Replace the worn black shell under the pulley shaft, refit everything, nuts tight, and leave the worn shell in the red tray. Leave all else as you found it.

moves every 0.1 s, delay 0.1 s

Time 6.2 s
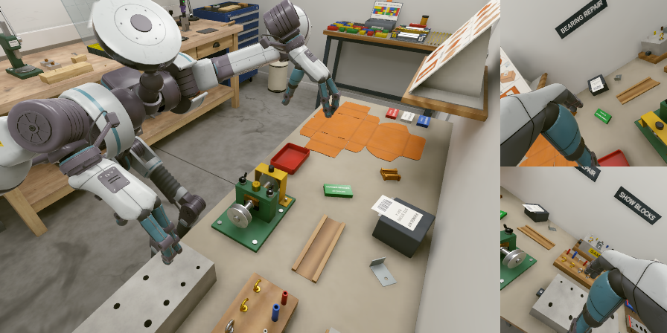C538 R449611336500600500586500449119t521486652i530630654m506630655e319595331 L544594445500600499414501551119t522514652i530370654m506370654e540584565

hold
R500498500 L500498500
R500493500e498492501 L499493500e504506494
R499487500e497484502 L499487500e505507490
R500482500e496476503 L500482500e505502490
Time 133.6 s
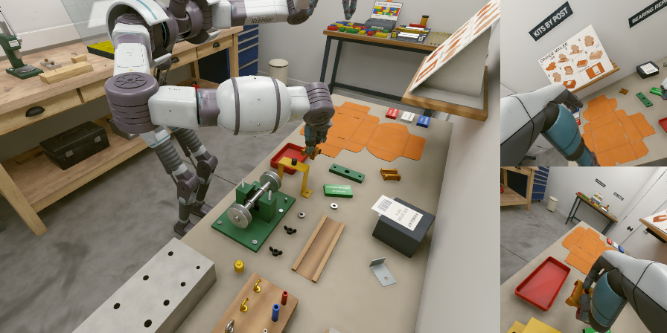C538 R553637443498600501555500584002t524542633i527572635m509556578e433572401 L572547539500600499409501541119t522514652i530370654m506370654e556561643

R512534511e514516507
R507530508e510513505
R504525506e507511504
R503516502e503507502
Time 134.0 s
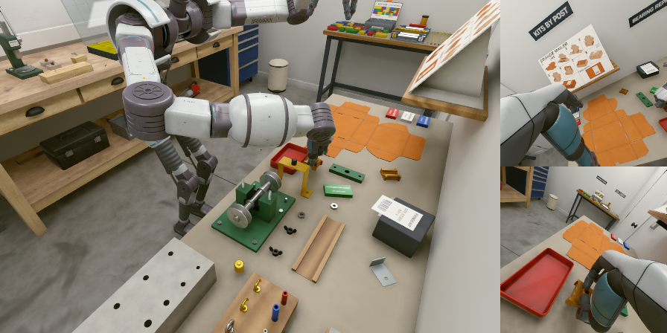C538 R558652448498600501555500584002t524542633i527572635m509556578e439579404 L573547539500600499409501541119t522514652i530370654m506370654e556561643

R502510501e503505502
R500507501e502503501
hold
hold
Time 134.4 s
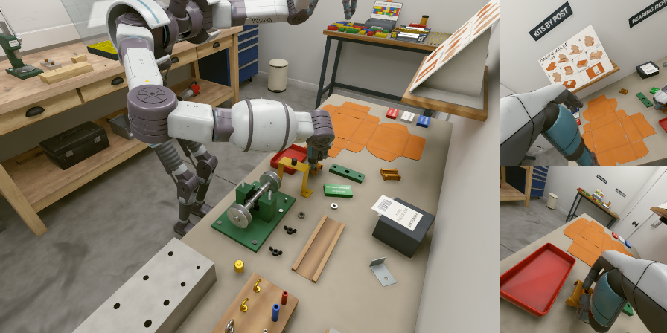C538 R559656448499600501555500584002t524542633i527572635m509556578e440582405 L573547539500600499409501541119t522514652i530370654m506370654e556561643

hold
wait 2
R499500500502500499500
R498502500503500497500
R498504500503500497500
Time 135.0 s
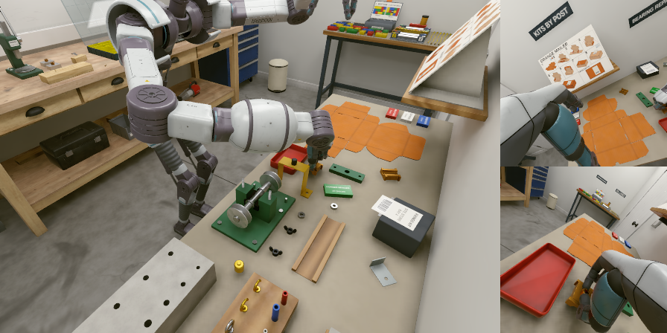C538 R559656448499600502555499584001t524542633i527572635m509556578e439582404 L573547539500600499409501541119t522514652i530370654m506370654e556561643

R499504500502500498500
R500504500
R500504500t502507498i502492496
R500502501t501503499i501497498
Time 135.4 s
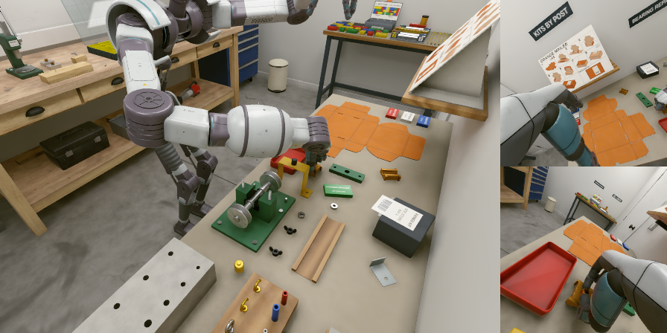C538 R558658448502600505555495584002t524542633i527572635m509556578e437585404 L572547539500600499409501541119t522514652i530370654m506370654e556561643

Rt500499500i500501500
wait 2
Rt500499500i500501500
Rt500497499i500503499
Rt500492501i499509499m500499504
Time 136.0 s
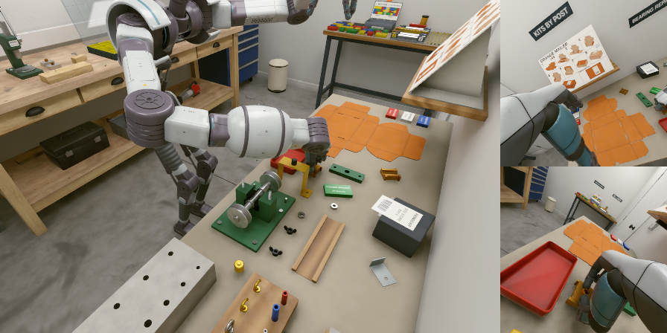C538 R558659448502600505555495584005t524539633i527574636m509556578e438585404 L572547539500600499409501541119t522514652i530370654m506370654e556561643

Rt500492500m500499507
Rt500497500i499505500m500501509
Rt500499500m500500508
Rt500501500m500500507
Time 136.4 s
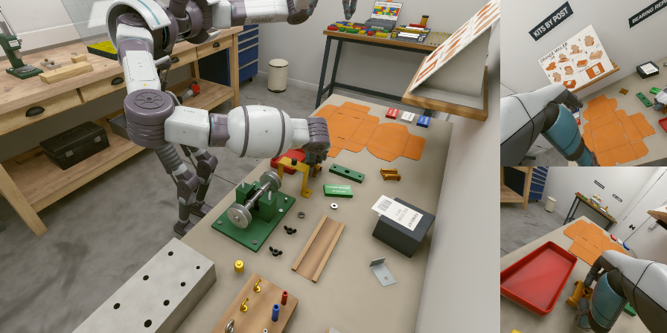C538 R558659448502600505555495584015t524533633i526582635m509555586e438585404 L572547539500600499409501541119t522514652i530370654m506370654e556561643

Rm500499505
hold
Rm500500502
hold
R500494500
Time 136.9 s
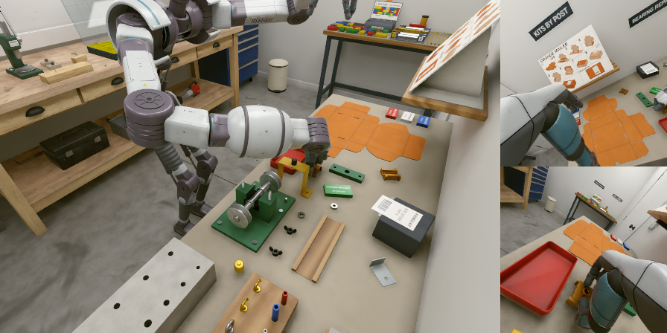C538 R558659448502600505555495584014t524534633i526582635m509554592e438585404 L572547539500600499409501541119t522514652i530370654m506370654e556561643

R500488500t500501501
R500481500
R500479500t500501500
R500481500e499490498
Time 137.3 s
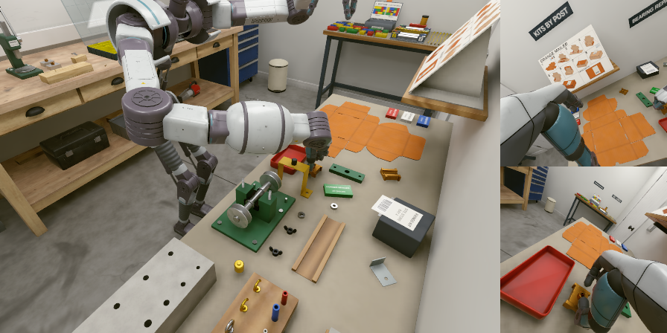C538 R558653448502600505555495584013t524534634i526582635m509554593e437583404 L572547539500600499409501541119t522514652i530370654m506370654e556561643

R500487500e499492498
R500493500e500496499
R500498500e500499500
hold
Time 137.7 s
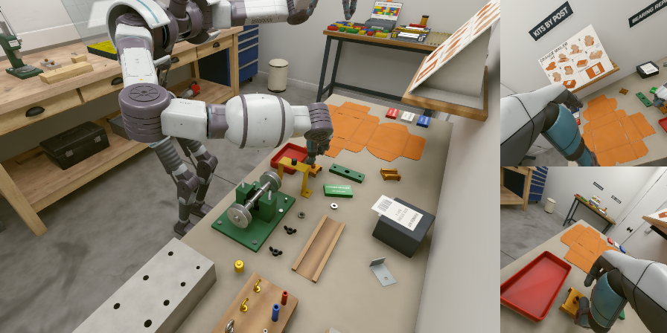C538 R558648448502600505555495584013t524535633i526582635m509554593e437580403 L572547539500600499409501541119t522514652i530370654m506370654e556561643

hold
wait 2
Rt500499501i500502503m500500501
Rt501492510i500511513m499501514
Rt501479519i500529520m498513538
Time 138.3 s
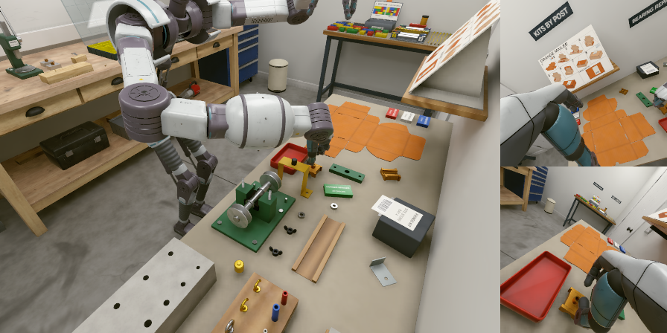C538 R558648448502600505555495584013t524535633i526582635m509554593e437580403 L572547539500600499409501541119t522514652i530370654m506370654e556561643

Rt499462518i505540515m499548556
Rt499465510i507531506m501572546
Rt498473501i507515500m502554523
Rt498488498i504506499m502531503
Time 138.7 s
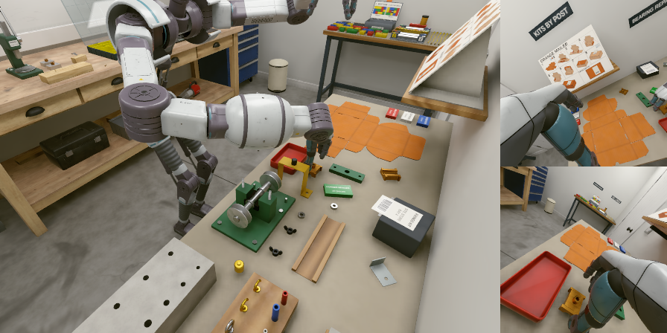C538 R558648448502600505555495584087t524500654i529622655m507595650e437580403 L572547539500600499409501541119t522514652i530370654m506370654e556561643

Rt498493499i502505499m501513500
hold
hold
hold
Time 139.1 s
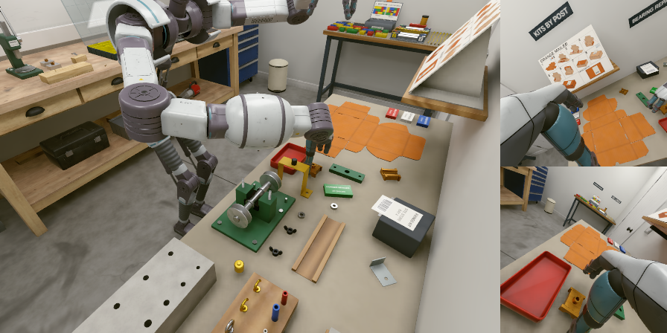C538 R558648448502600505555495584119t521487652i533630654m509629655e437580403 L572547539500600499409501541119t522514652i530370654m506370654e556561643

hold
hold
R499491499t500505501i500497501
R498481498500501500500t500508501i500494501m500496500
R497469497500502500500t500511501i500490501m500493500
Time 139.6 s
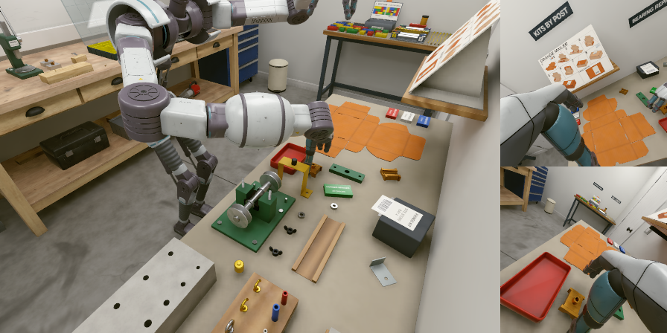C538 R558646448502600505555495583119t522489653i533629654m509630655e436580403 L573547539500600499409501541119t522514652i530370654m506370654e556561643

R495463496500503500500t500511500i500490500m500490500e491483495
R494458494500505500500t500511500i500490500m500489500e487479494
R491460492500506500500t500511500i500490500m500489500e483480493
R488470488500509500500t500511500i500489500m500489500
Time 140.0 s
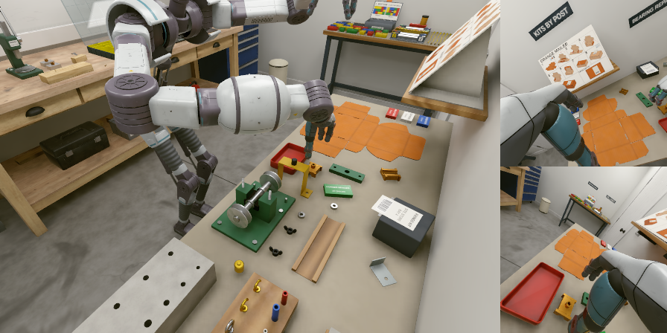C538 R556630446503600505560495580093t522503653i533615655m509618655e432573401 L572547539500600499409501541119t522514652i530370654m506370654e556561643

R483482483500512500500t500511500i500489500m500489500
R477491477500516500500t500512500i500489500m500489500
R471497472500520501500t500511500i500490500m500489500
R465500467500524501500t500509500i500489500m500489500e447490493
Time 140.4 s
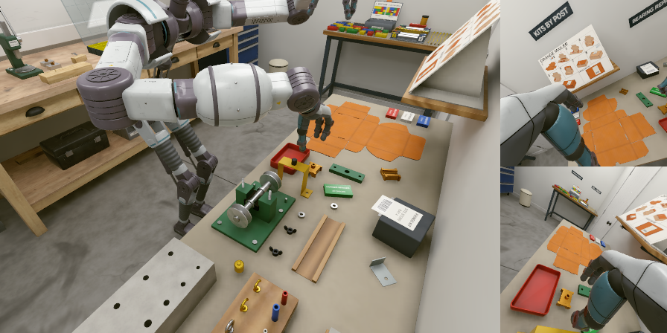C538 R548623438503600503575495567066t522517653i533602655m509604655e421568397 L573547539500600499409501541119t522514652i530370654m506370654e556561642

R461500463500527501500t500508500i500489500m500488500e442489495
R459499460499529501500t500508500i500489500m500488500e441492498
R457502460499530501500t500508500i500494500m500489500e443496501
R458500459500531500500t500502500i500494500m500495500e444496504
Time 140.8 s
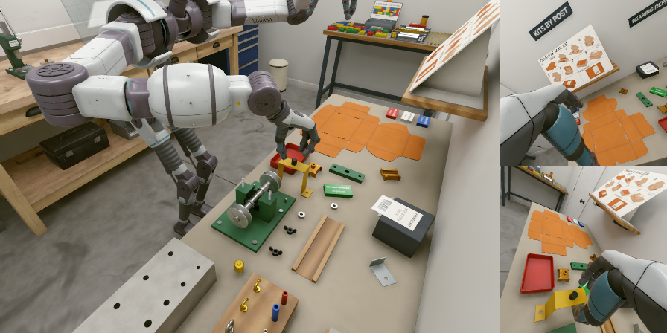C538 R532623421503600501595497532042t522527653i533588655m509590655e397565395 L572547539500600499409501541119t522514652i530370654m506370654e556561643

R458501459500531501500t500502500m500496500
R459500459500530501500t500499500i500499500
R460501462500528502500t500505499i500497499m500496499
R463501464500526502500t500501500i501500500m500499500
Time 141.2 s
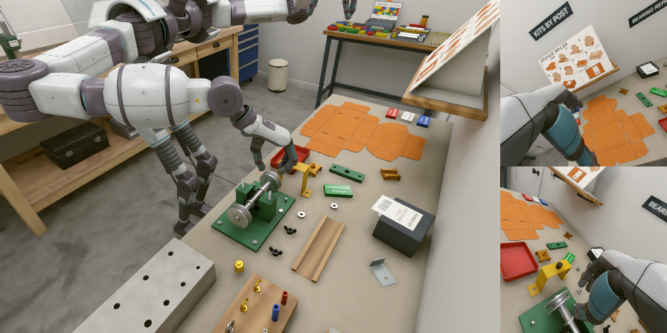C538 R514624404502600501599498487035t522529653i533585655m509585655e375563397 L572547539500600499409501541119t522514652i530370654m506370654e556561643

R468500468500524501500t500501500i500499500
R472501473500521501500t500505499i500497499m500498499
R476503477499517501500t500501500i500501500m500501500
R483508483499512501500i500501500
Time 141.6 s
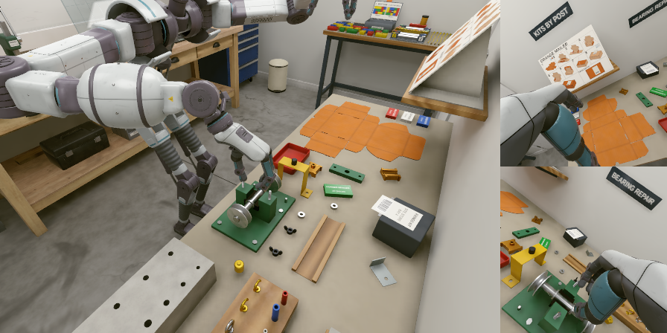C538 R502624392501600501591499458032t522531653i534583655m509583655e362563400 L572547539500600499409501541119t522514652i530370654m506370654e556561643

R489513488500509501500
R495514494
R498511497
R499506500
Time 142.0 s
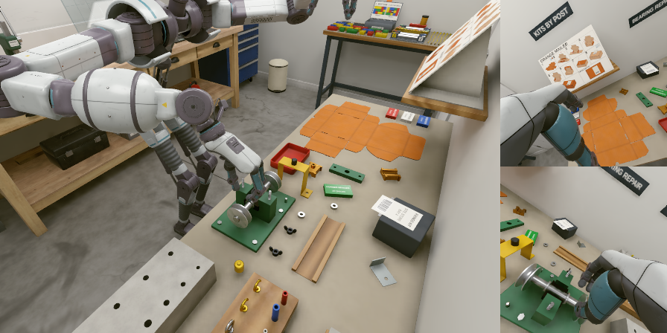C538 R496629386501600501584500446032t522532653i534584654m509584655e358563401 L572547539500600499409501541119t522514652i530370654m506370654e556561643

hold
hold
hold
R502506499500501501500
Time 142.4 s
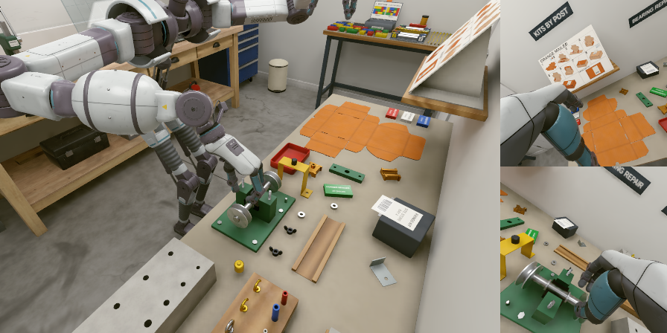C538 R496629386500600500584500446032t522532653i534584654m509584655e358563401 L572547539500600499409501541119t522514652i530370654m506370654e556561643

R503513499
R502517500
R501516500499500500500
R500516500
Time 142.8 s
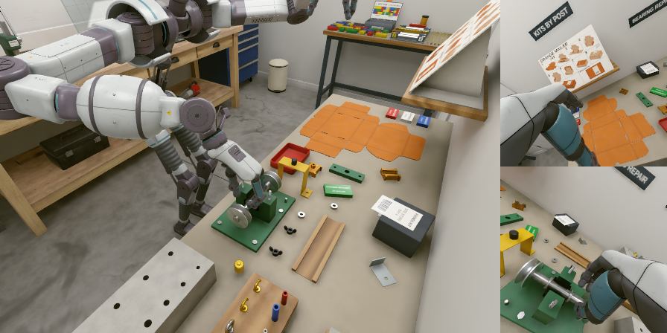C538 R497635386499600500584501445032t522532653i534584654m509584655e360564401 L573547539500600499409501541119t522514652i530370654m506370654e556561643

R500516500
R499517500
R500517500
R500517500
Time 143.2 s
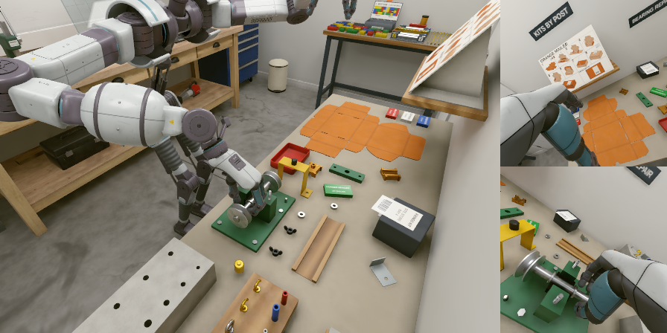C538 R497642386500600500584500445032t522532653i534584654m509584655e361565401 L572547539500600499409501541119t522514652i530370654m506370654e556561643

R500517500
R500514500
R500510500t500501500i500499500m500498500
R500505500t500504500i500495500m500495500
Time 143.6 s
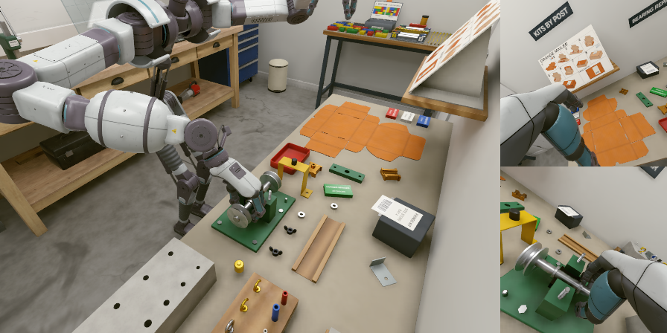C538 R497648386499600500584500445032t522532653i534584654m509584655e362566400 L572547539500600499409501541119t522514652i530370654m506370654e556561643

Rm500495500
Rt500504500i500495500m500495500
R500500500t500503500i500495500m500495500
Rt500503500i500495500m500495500
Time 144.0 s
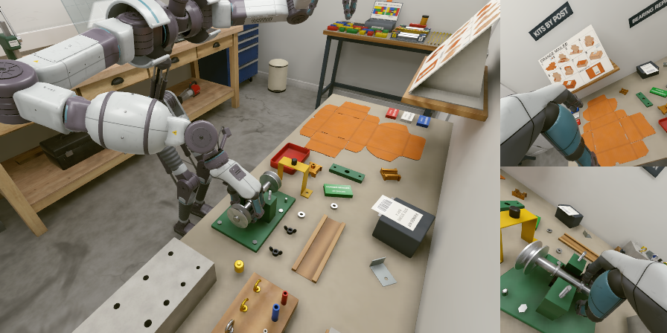C538 R497649386500600500584500445022t522536653i534579655m509579655e362566400 L572547539500600499409501541119t522514652i530370654m506370654e556561643

Rt499503500i500495500m500495500
Rt499504500i500495500m500495500
Rt500504500i500499500m500495500
Rt500504501i500501500m500494500
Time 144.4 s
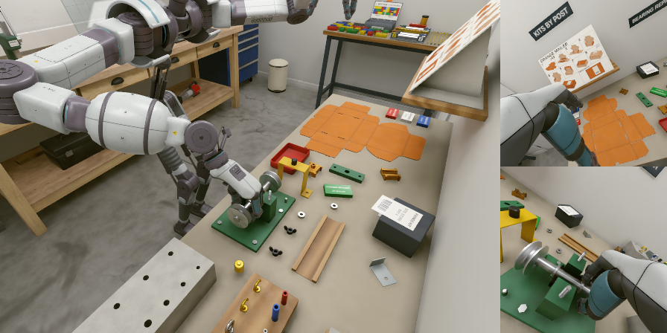C538 R497649386500600500584500445013t521540653i534574655m509573655e362566400 L573547539500600499409501541119t522514652i530370654m506370654e556561643

Rt500504500m500494499
Rt500505500m500494500
Rt500506500m500496500
Rt500505500
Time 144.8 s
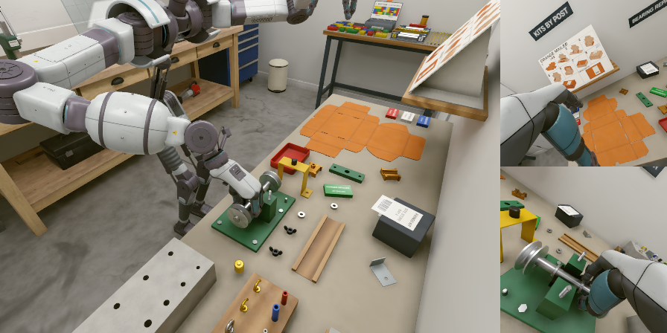C538 R497649386500600500584500445005t521545653i534576655m509566655e362566400 L572547539500600499409501541119t522514652i530370654m506370654e556561643

Rt500505500m500501500
Rt500503499i500497499m500497499
Rt502516494i499490497m499491495
Rt503528487i497484494m498484491
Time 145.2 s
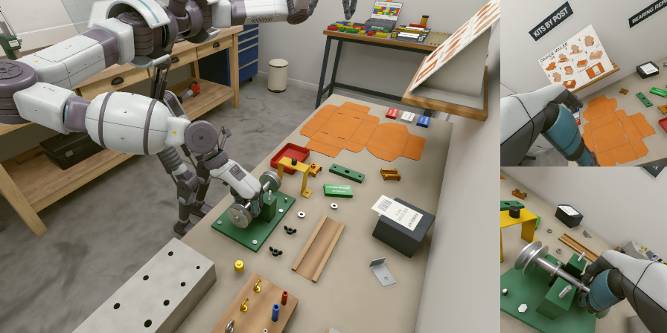C538 R497649386500600500584500445000t522549653i534575655m509565655e362566400 L572547539500600499409501541119t522514652i530370654m506370654e556561643

Rt504534483i497482493m498482490
Rt504531484
Ri498487495m499485492
hold
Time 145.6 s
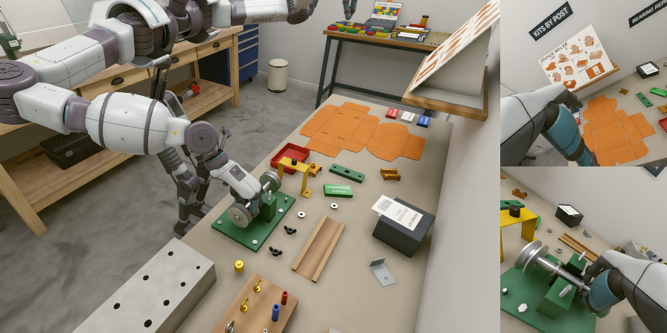C538 R497649386499600500584500445000t522554651i533569653m508561653e362566400 L573547539500600499409501541119t522514652i530370654m506370654e556561643

Rt502523489i499490497m499489494
Rt501521491i499492498
Rm498489494
Rt503525488i499490496m499488493
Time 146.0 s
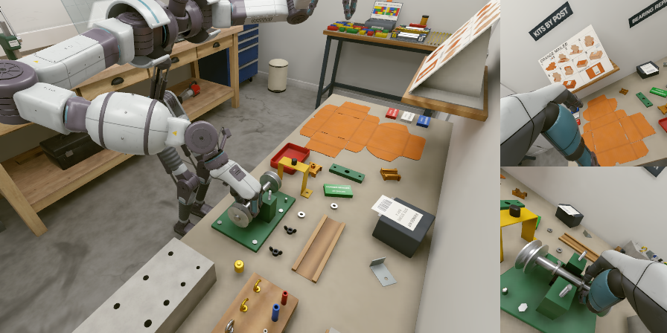C538 R497649386499600499584500446000t523555651i532569653m508560653e362566400 L572547539500600499409501541119t522514652i530370654m506370654e556561643

R501497500t503529486i499488495m499487493
Rt501523489i499490496m498490494
Rt501526487i499490496m497488493
Rt502529485i498488495m497486492
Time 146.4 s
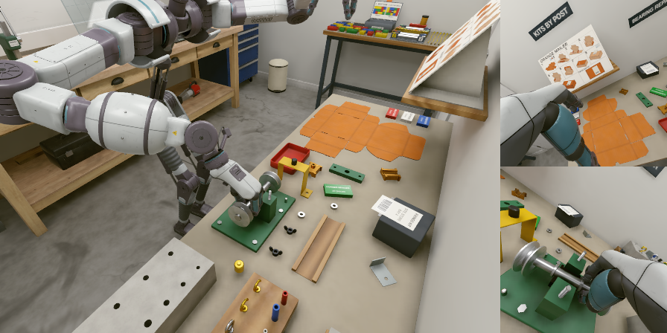C538 R497649386499600500584500445000t524555651i533569653m510560653e362566400 L572547539500600499409501541119t522514652i530370654m506370654e556561643

hold
R501496500502501498500t504530485m501490495
R500495500505501497500i499487495m500490494
R500494499507501496500
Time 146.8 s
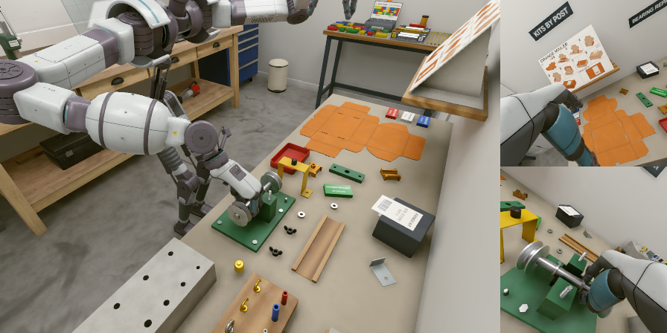C538 R497649387500600501584500446000t522555651i532570653m506557651e362566400 L573547539500600499409501541119t522514652i530370654m506370654e556561643

R500491497508501494500m502493496
R501490497508501493500
R500489498508502494500
R499488500507501495500i497483494
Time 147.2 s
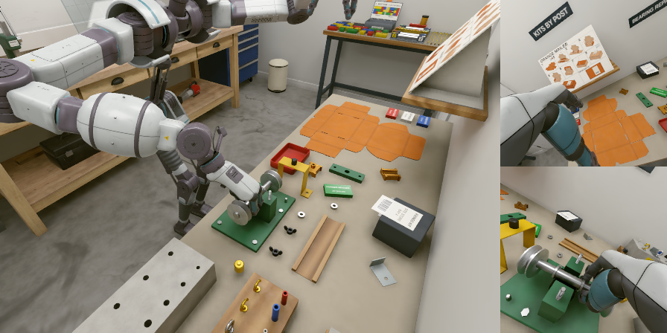C538 R497647386506599510584500446000t524556650i533572654m509557651e360565401 L573547539500600499409501541119t522514652i530370654m506370654e556561643

R499482501
R500477501503500497500
R500478501
R499484500
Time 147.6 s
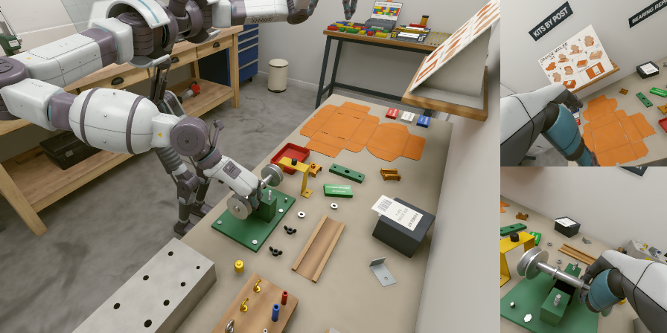C538 R497642387510598515584500445000t524557650i533572654m509557651e357564402 L573547539500600499409501541119t522514652i530370654m506370654e556561643

hold
hold
hold
Rt501529485i497482493m498494497
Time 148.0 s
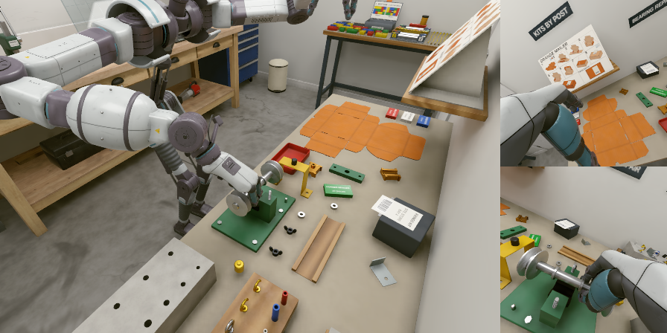C538 R497639387510598515584500445000t524557650i533572654m509557651e356564402 L573547539500600499409501541119t522514652i530370654m506370654e556561643

hold
R499497501502500499500
hold
hold
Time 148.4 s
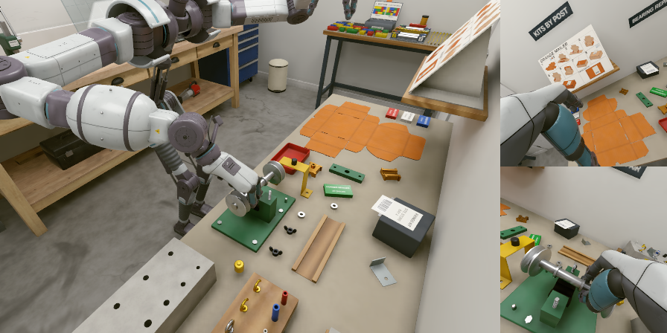C538 R497639387510598516584501445000t523557650i532572654m507557651e356564402 L573547539500600499409501541119t522514652i530370654m506370654e556561643

hold
R500489501
R500480501
R501470499i499481492m501495498
